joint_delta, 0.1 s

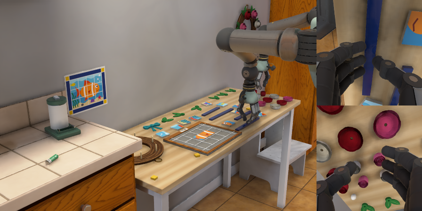R joints 100 33 -126 61 -66 22 39, 654 -362 825, 1 1 -100, 15 99 1, 39, tips 0 -29 145, 23 27 146, 0 27 146, -23 27 146. L joints 91 5 -113 88 -67 1 1, 490 -14 755, 0 0 -100, 99 13 0, 9, tips 0 14 144, 23 -14 146, 0 -13 146, -23 -13 146. Torso joints 670. Base. Camera -526 1436 1410, 72 -62 -32, -66 -75 -3

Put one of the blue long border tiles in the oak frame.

R500500500500500500500501t500499501i500501500m500501500r500501500 L491488497482505498495499t500498500i500501500m500501500r500501500
